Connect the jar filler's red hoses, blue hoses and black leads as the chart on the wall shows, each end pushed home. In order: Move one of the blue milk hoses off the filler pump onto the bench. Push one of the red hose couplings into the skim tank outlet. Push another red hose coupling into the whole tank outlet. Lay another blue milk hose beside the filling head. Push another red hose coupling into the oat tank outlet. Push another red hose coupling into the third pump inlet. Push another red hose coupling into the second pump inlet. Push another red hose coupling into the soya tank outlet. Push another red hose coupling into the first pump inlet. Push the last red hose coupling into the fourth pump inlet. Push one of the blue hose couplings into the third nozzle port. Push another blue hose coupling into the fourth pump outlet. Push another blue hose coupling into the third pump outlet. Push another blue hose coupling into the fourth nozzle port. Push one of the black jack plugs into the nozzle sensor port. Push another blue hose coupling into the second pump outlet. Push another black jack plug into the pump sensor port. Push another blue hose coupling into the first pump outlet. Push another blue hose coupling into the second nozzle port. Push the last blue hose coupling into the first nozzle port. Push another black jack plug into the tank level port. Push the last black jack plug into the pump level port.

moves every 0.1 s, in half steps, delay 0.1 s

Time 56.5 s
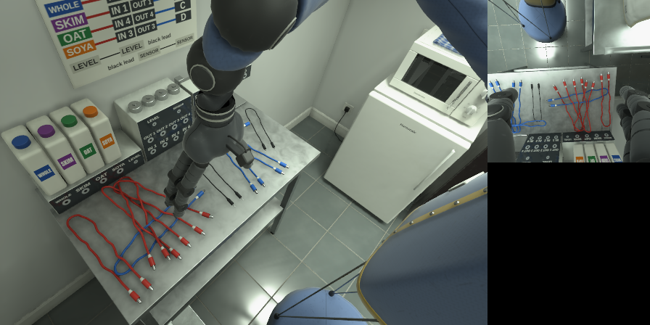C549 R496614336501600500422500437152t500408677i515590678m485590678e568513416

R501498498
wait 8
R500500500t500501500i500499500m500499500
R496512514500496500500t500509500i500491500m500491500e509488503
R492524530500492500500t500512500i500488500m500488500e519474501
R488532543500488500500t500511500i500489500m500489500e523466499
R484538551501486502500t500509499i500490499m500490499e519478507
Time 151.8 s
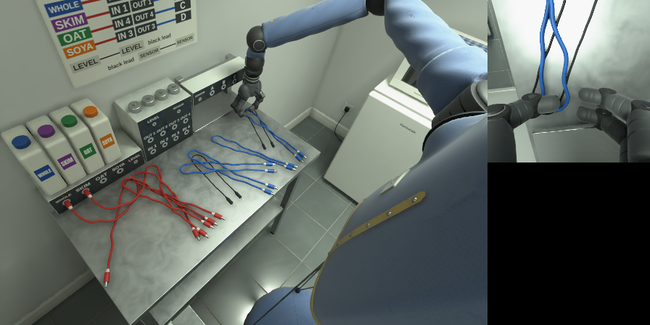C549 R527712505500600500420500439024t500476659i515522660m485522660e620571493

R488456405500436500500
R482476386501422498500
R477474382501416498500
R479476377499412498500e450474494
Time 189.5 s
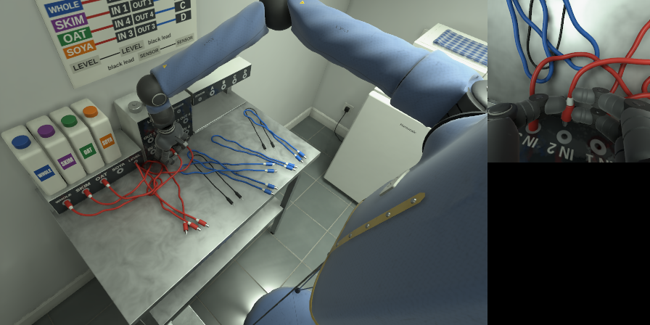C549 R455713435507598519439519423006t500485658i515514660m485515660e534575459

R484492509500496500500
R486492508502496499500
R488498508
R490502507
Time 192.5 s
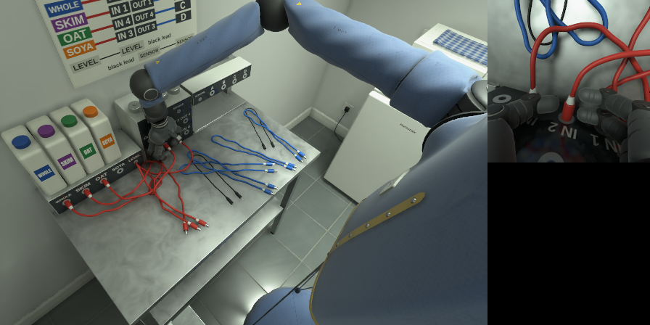C549 R447713441506598519441519421025t500475659i515523660m485523660e532575457

R510460478500498500500t500501500
R525454459500492500500
R539458442500482500500e516466512
R540472440498458501500
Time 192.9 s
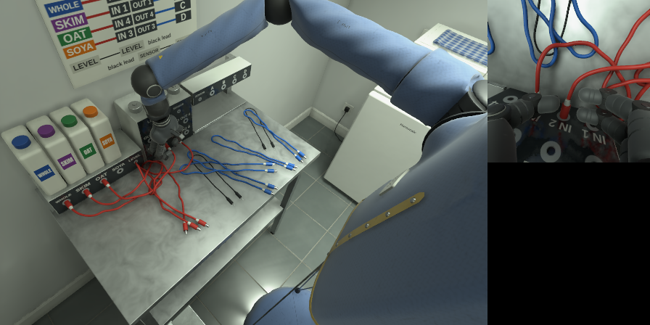C549 R451705435505598519445519419024t500476659i515523660m485523660e534571458

R532488440496436499500
R529496443495426497500
R527498446495426497500e516478510
R526498446495426497500
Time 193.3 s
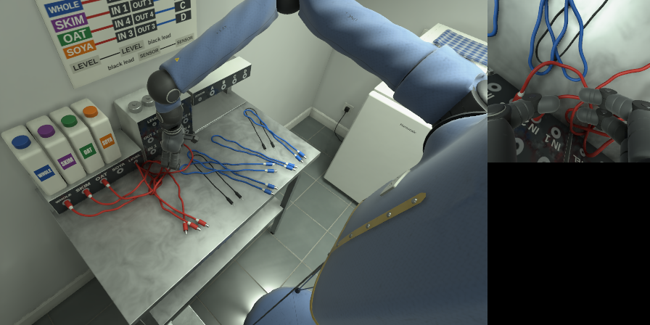C549 R458703422496598517490516402024t500476659i515523660m485523660e538564461

R526494446495426497500
R527496446495426497500
R527498446497426497500e507486504
R526498446497424497500e504482501
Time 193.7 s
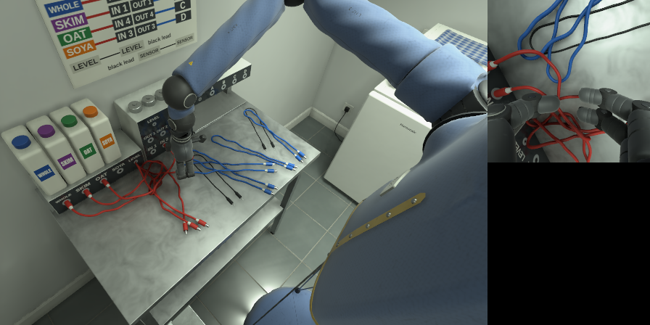C549 R464703411490599510545513412024t500476659i515523660m485523660e541560463

R524498447497424497500e501484498
R526502446498426494500e496488495
R526502446498426494500e491490490
R524502447498426494500e485488486
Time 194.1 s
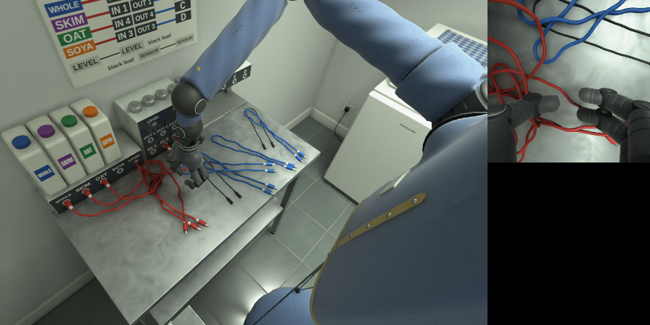C549 R469703399490599503586510451024t500476659i515523660m485523660e540555461

R525504444499424496500e482488482
R524506447501426496500e477494478
R526508446503426495500e483524491
R526510446503426495500e479526487
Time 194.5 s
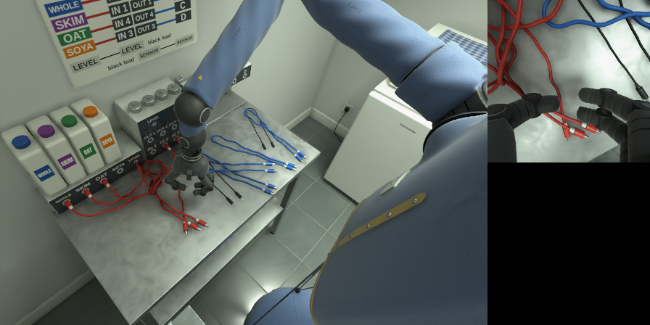C549 R474705388494600498600506506024t500476659i515523660m485523660e535552457

R526512446503426495500e469508472
R522510443503424497500e461494460
R523510445503426497500
R522510449503432497500
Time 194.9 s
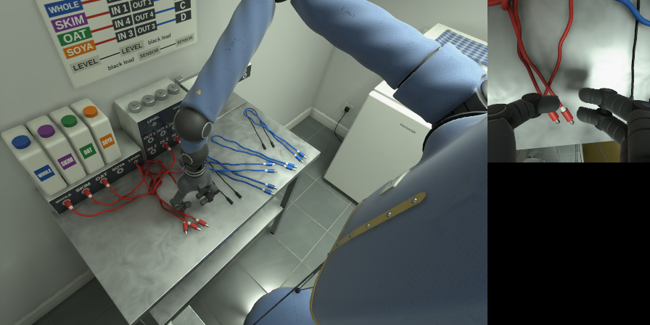C549 R480708376498600498580503560024t500476659i515523660m485523660e528554450

R522508454504438499500
R516506464504454499500
R511504476502470499500e489512491
R507500488500484500500e499516502
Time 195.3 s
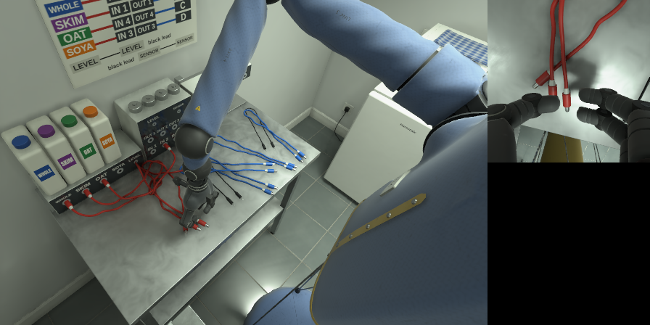C549 R484710367500600500549500587024t500476659i515523660m485523660e520552442

Re504510507
hold
hold
hold
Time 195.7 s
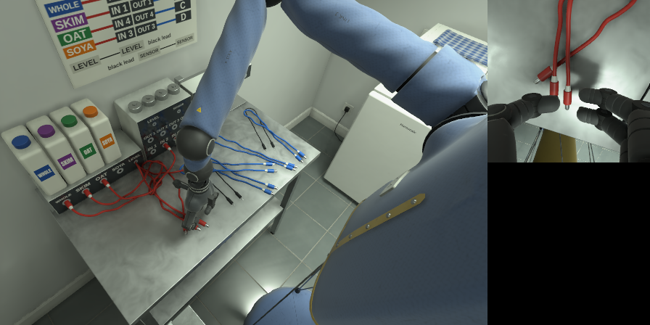C549 R484710367500600500545500589024t500476659i515523660m485523660e520554442

hold
R499506498489496503500
R499514498475492508500
R501518504466492510500
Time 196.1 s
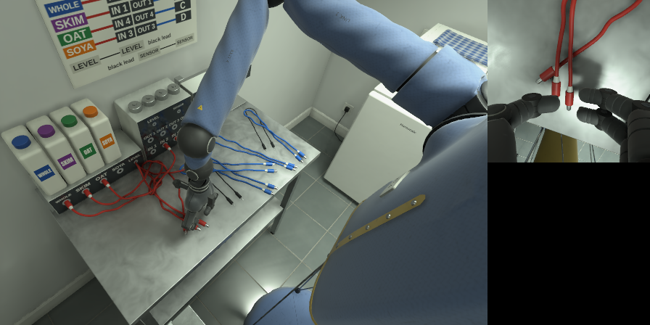C549 R484711366498600494543506590024t500476659i515523660m485522660e522555445

R499522502466494510500
R498532501479496506500e555570558
R499538498494498502500e528576531
R506526505511492497500
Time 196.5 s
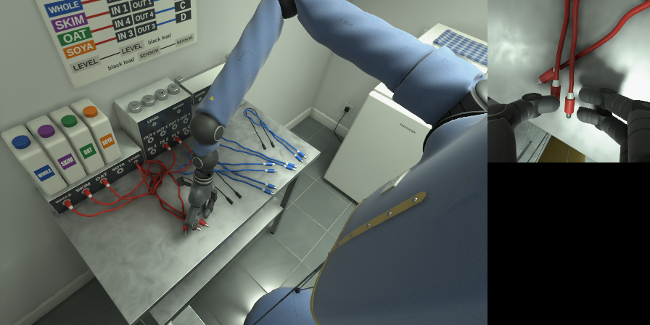C549 R484717366494597475538525589024t500476659i515523660m485522660e536567460

R509506516523486493500
R509496522531482491500
R513498528531482491500
R513506528521484494500e473498473
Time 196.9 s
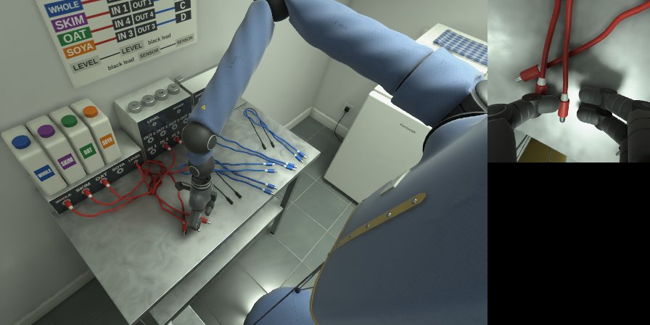C549 R486719371501600491529508595024t500477658i515523660m485522660e529567454

R512514526513486496500e499534502
R507516517508490498500
hold
hold
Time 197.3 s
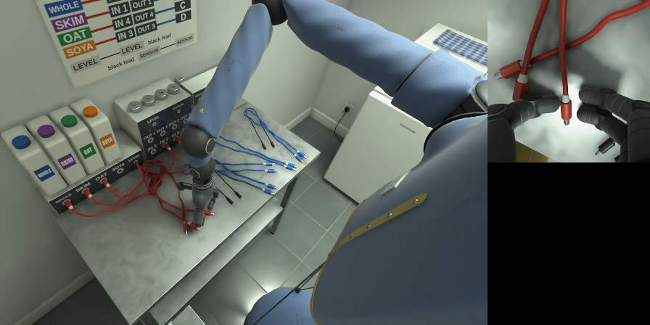C549 R487721376503600498521501598023t500477658i515522659m485522659e528569453

hold
Ri500500502
Rt500499501m500500501
hold
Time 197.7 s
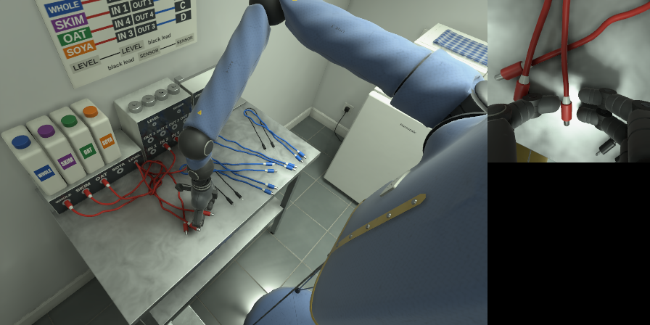C549 R487721376503600499521500598023t500477658i515522659m485522660e527569452

hold
R498502494500486500500i500501502
R498504492500474500500t500503500i500498501m500497500
R499504496500482500500t500503499i500498500m500497499
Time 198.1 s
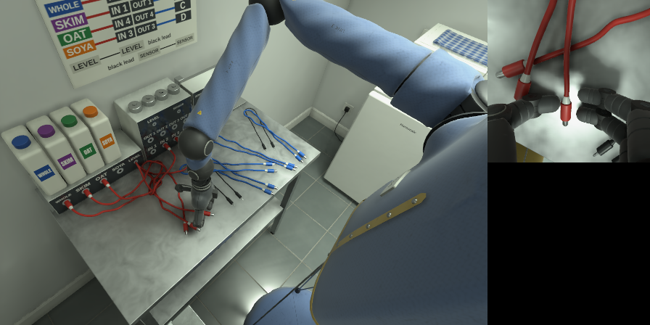C549 R487721375503600500514500599022t500477659i515521660m485522660e526569451

R500504500t500506497i500495498m500495498
Rt500509495i500492497m500492496
Rt500509495i500492497m500492496
Rt500507497m500493498
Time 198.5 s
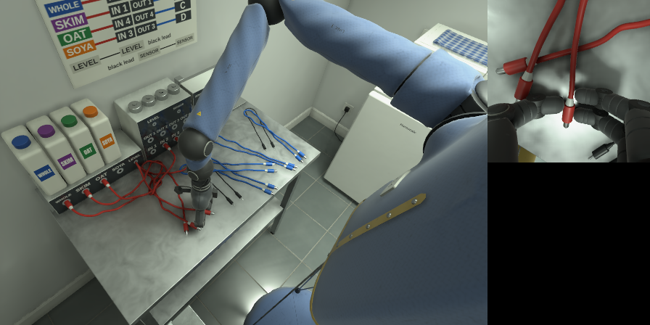C549 R487722376503600500509500600010t500483655i515516657m485516658e526568451

Rt500507498i500495499
Ri500495499m500493498
Rt500507497i500494499
Rt500508497m500492498
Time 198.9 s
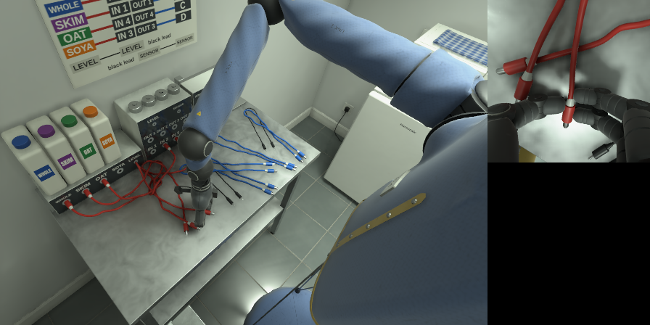C549 R487722376503600500508500600009t500484656i515515657m485516658e526568450

Ri500493498
Rm500492497
R501498498
hold
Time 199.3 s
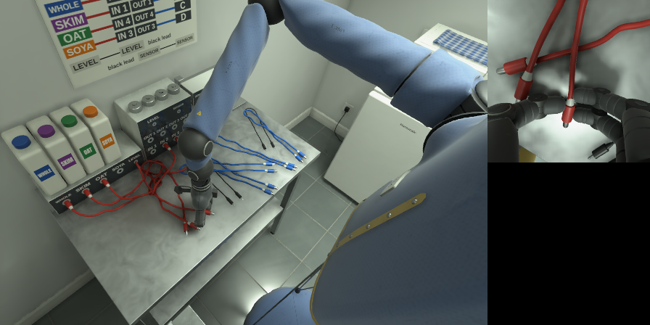C549 R487721376503600500509500600008t500484657i515514658m485516659e526568450

R501498498
hold
Rt500509496m500491497
hold
hold
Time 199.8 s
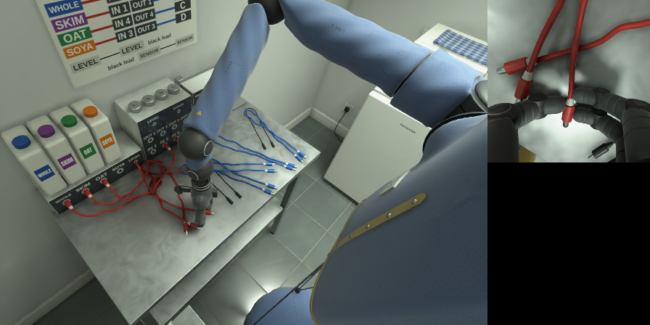C549 R487721376503600500509500600008t500485657i515514658m485516659e526568451

R501474498500500492500
R504452493499502482500
R525450472497516476500t500510495i500492497m500490496
R551462449496532472500
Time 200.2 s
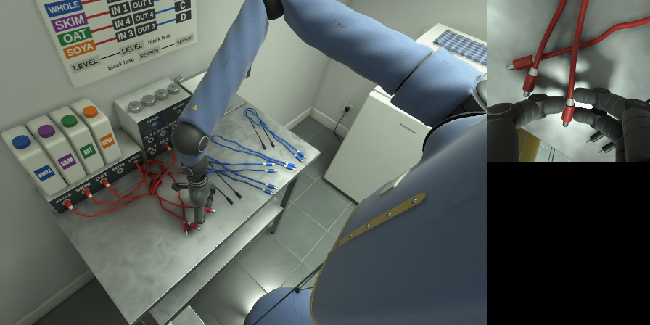C549 R488715375512599498511500599008t500485657i515514659m485516660e525565449

R565470439493542471500
R563472439491552471500
R524472468492562481500e538528543
R481472499495568491500e554522555
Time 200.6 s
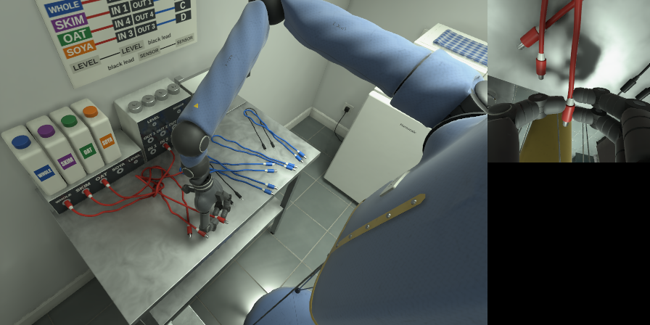C549 R501708362528595486546500589008t500485658i515514659m485515660e526569451

R459472517497572497500e563524556
R452472521499574498500e563524556
R450470521499574498500e561522548
R451474517499572498500e554522540
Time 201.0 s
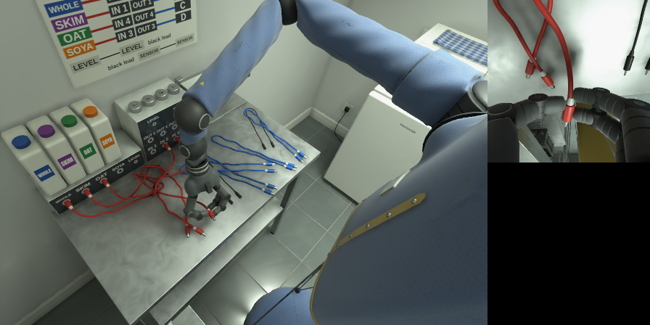C549 R491702366519594471586499552008t500485658i515514659m485515660e539573463

R451474517500572500500e552520541
R453472518500570500500
R453472518500572500500
R451476517500574500500
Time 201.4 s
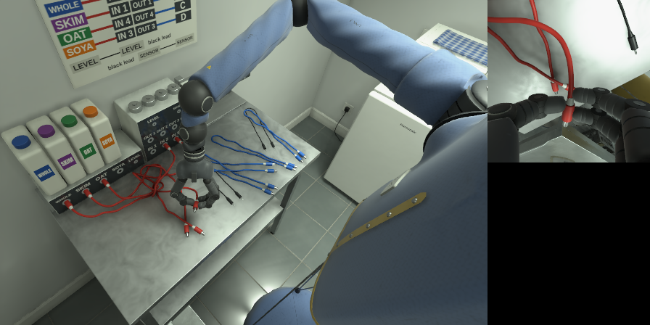C549 R480697370502594466600497499008t500485658i515514659m485515660e549576471

R449482518500574500500
R449488518502572499500
R447496518502572499500e502510501
R444500517502572499500
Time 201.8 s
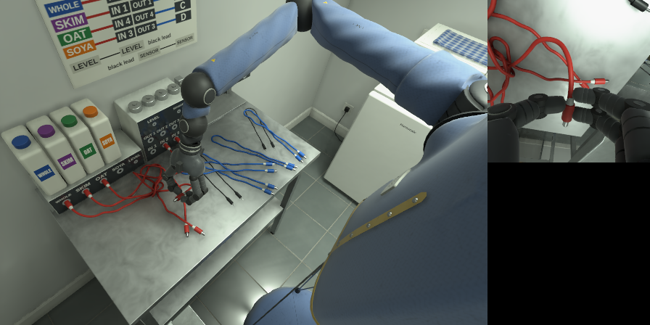C549 R469694375485594470584496446008t500485658i515514659m485515660e555581474

R443508519503574497500
R443514519503574495500
R441516518501572496500e460522470
R439520519501572496500e455516468
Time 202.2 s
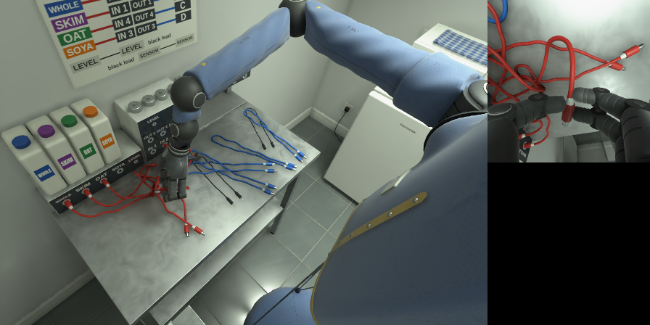C549 R455696380475595483542495409008t500485658i515514659m485515660e550584471

R439520520500572494500
R439518520500572494500
R439518520501572496500
R439520519499572496500
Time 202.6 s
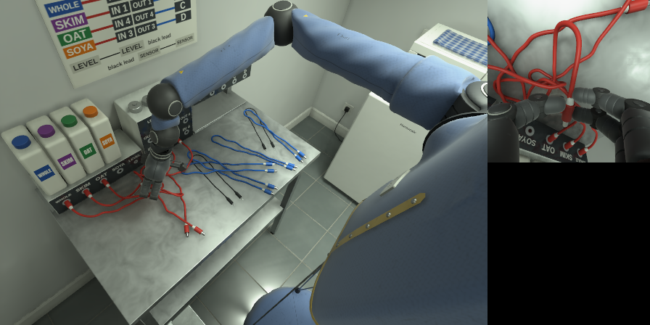C549 R442701386475597497488494401008t500485658i515514659m485515660e539588463

R437522521496568495500e449526451
R437526525496562493500e451522450
R443530532495542491500
R450530536495520491500
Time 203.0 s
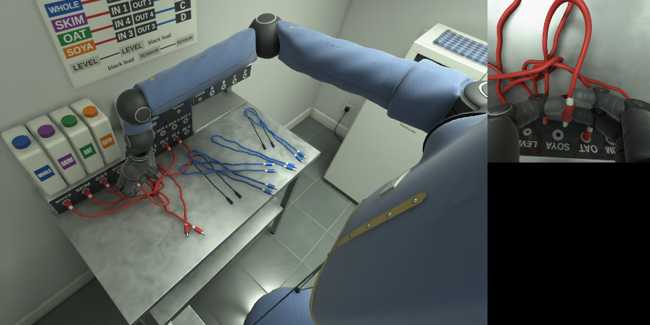C549 R428707392481598505442493419008t500485658i515514659m485515660e528594452

R459526537493506492500
R469522528494500494500
R484512515
R495502504
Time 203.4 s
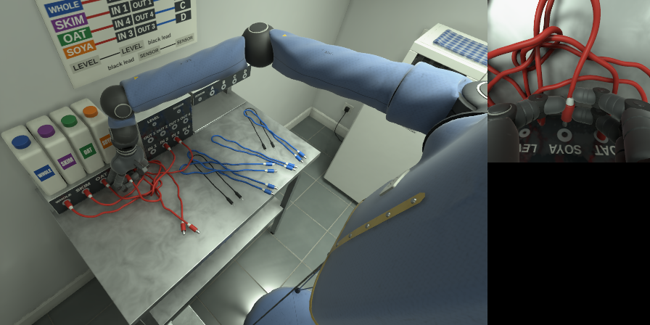C549 R420713399488599501437493423008t500485658i515514659m485515660e523598446

R499498498
hold
R498500501
R486500508501498502500
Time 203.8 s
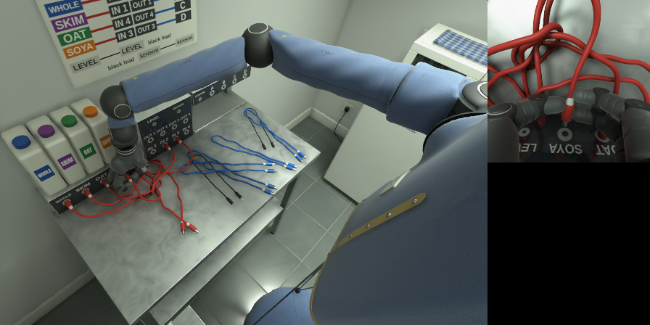C549 R419713400488599501437493423008t500485658i515514659m485515660e523598446

R475500514501496502500
R477500513
R484502509
R488502510502498501500
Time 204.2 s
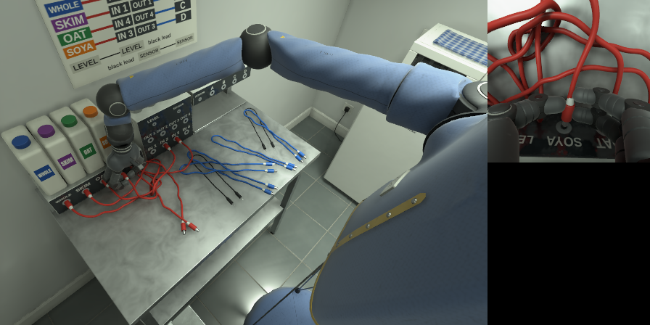C549 R415714402487599501438493422008t500485658i515514659m485515660e521598444

R490500509
hold
hold
hold
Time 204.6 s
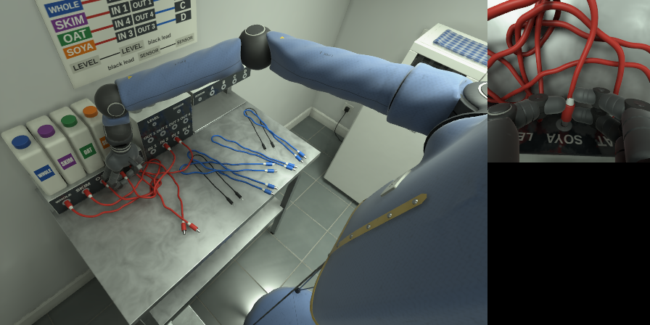C549 R415714403487599502438494422007t500485658i515514659m485515660e521598443

R490500509t500513493i500489495m500488494
R485500513501496502500
R482500518501494504500
R479498521i500488494
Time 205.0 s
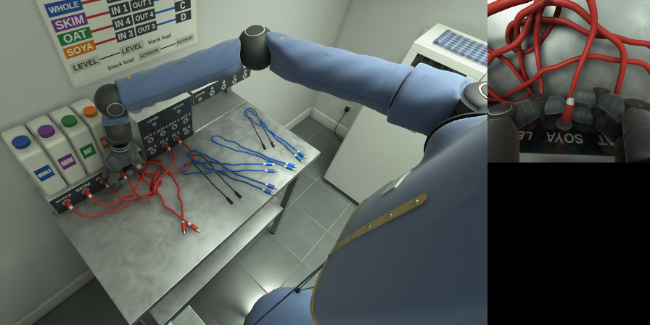C549 R414714403487599503438494422007t500485658i515515660m485515660e520598443

R481498520t500513493m500488494
hold
hold
hold
R491498511
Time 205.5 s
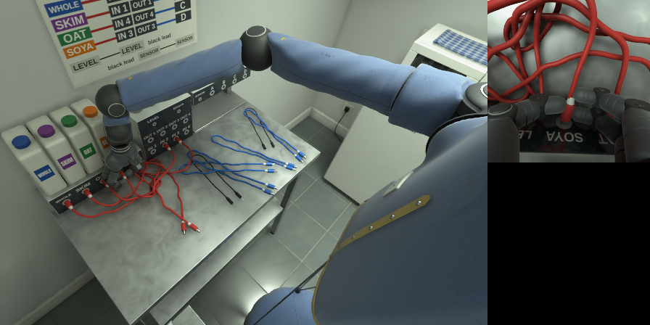C549 R413714404485599503438493422007t500486657i515515660m485515660e520599443

R496496507
R500496506
R502494508
R502494508
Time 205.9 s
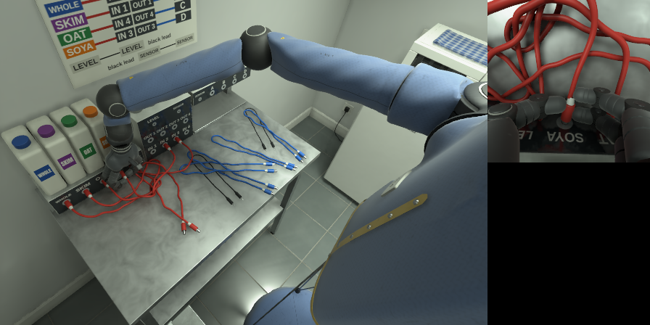C549 R414714404485599503438493422007t500486658i515515660m485515660e521599444

hold
hold
R497496505
hold
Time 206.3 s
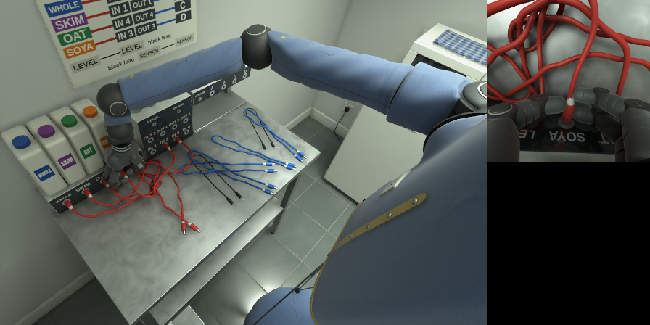C549 R414714404485599503439493421007t500485658i515514660m485516661e522598444

R494496508
R491496511
hold
hold
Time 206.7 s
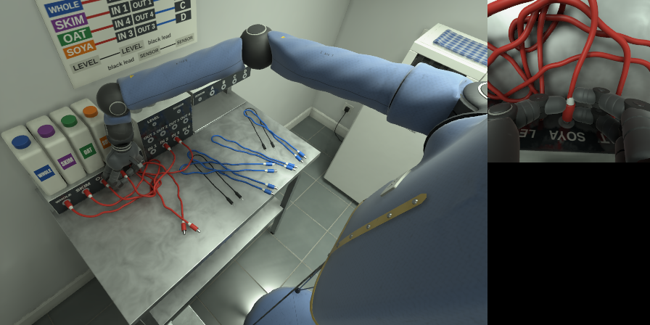C549 R414714404486599503439493421007t500485658i515514660m485516661e521598444

R501498502
R508496493
R517492487
R525484478
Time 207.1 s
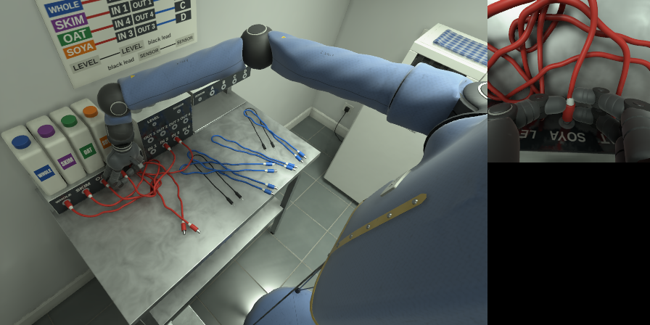C549 R415714404485599503439493421007t500485658i515514659m485516661e522598445

R534464467500492500500
R540450459500482500500
R542458460502460499500
R544472459504436501500e515468521
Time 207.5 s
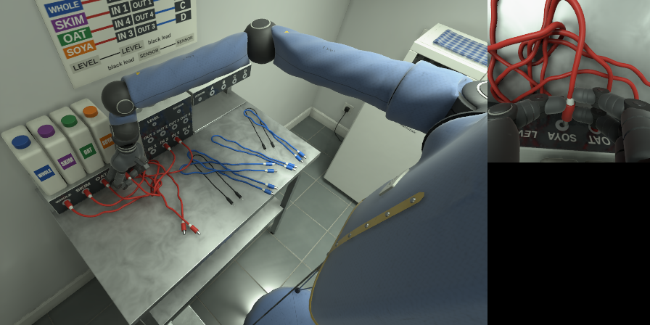C549 R421707398485599502445493417007t500485658i515514659m485515661e525595449

R542478460504424501500
R542478460504422501500
R542480460502422501500
R544480459503420503500e518472519
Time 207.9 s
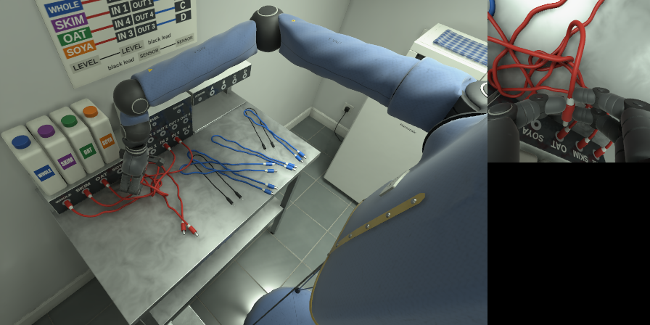C549 R430702389484599497494496400007t500485658i515514659m485515661e528588453

R544478459501420504500e513468515
R542478460501420504500e510472512
R542482460501422502500
R545484461501422502500
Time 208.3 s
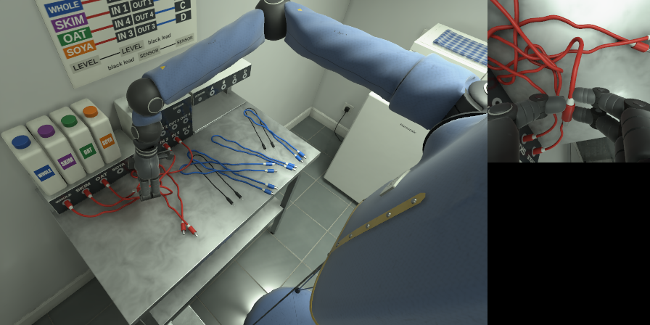C549 R440698381485598489552499415007t500485658i515514659m485515660e532581457

R549492462501420502500e503474503
R550496466500420500500e498470499
R555502469500420500500
R560510469502420499500
